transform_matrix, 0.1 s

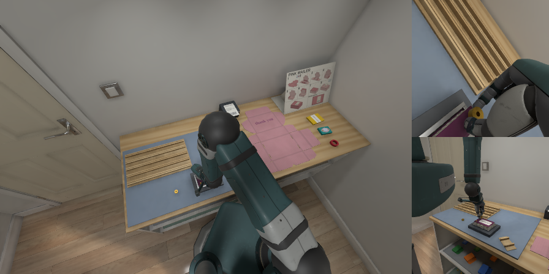R 261 380 71, 4 0 -100, 45 89 2, 4, tips 16 35 123, 16 63 125, 7 44 66. Base. Head 26 57. Camera 2 204 955, 48 24 -84, 44 -90 0
matrix: -0.893 0.447 0.044 0.261 0.448 0.894 -0.005 0.380 -0.042 0.015 -0.999 0.071; gripper: 0.004; thumb: 0.016 0.035 0.123; index: 0.016 0.063 0.125; middle: 0.007 0.044 0.066
base: 0.000 0.000 0.000
head: 0.456 1.001

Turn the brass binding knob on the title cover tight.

matrix: -0.621 0.768 -0.155 0.263 0.742 0.640 0.200 0.377 0.253 0.009 -0.967 0.070; gripper: 0.000; thumb: 0.016 0.046 0.119; index: 0.017 0.051 0.121; middle: 0.007 0.044 0.064
head: 0.454 1.000
